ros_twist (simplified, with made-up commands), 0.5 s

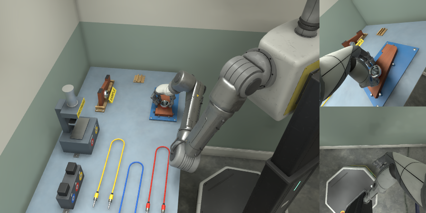R 81 -330 633, -5 72 -69, 26 -66 -70, 104, tips 9 -10 133, 25 112 135, 6 113 135, -11 113 131. L 470 249 871, 0 -2 -100, -91 -43 1, 47, tips 13 -19 134, 25 -82 136, 6 -82 135, -11 -83 131. Base. Camera -371 835 1904, 58 -38 -72, -55 -83 0

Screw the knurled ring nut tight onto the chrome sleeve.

right_twist: {linear: {x: 0.000, y: 0.000, z: 0.000}, angular: {x: 0.00, y: 0.00, z: 0.00}}
right_gripper: {position: 0.104}
right_thumb: {thumb_x: 0.000, thumb_y: 0.000, thumb_z: 0.000}
right_index: {index_x: 0.000, index_y: 0.000, index_z: 0.000}
right_middle: {middle_x: 0.000, middle_y: 0.000, middle_z: 0.000}
right_ring: {ring_x: 0.000, ring_y: 0.000, ring_z: 0.000}
left_twist: {linear: {x: 0.000, y: 0.000, z: 0.001}, angular: {x: 0.01, y: -0.01, z: 0.29}}
left_gripper: {position: 0.047}
left_thumb: {thumb_x: 0.000, thumb_y: 0.000, thumb_z: 0.000}
left_index: {index_x: 0.000, index_y: 0.000, index_z: 0.000}
left_middle: {middle_x: 0.000, middle_y: 0.000, middle_z: 0.000}
left_ring: {ring_x: 0.000, ring_y: 0.000, ring_z: 0.000}
cmd_vel: {linear: {x: 0.000, y: 0.000}, angular: {z: 0.000}}
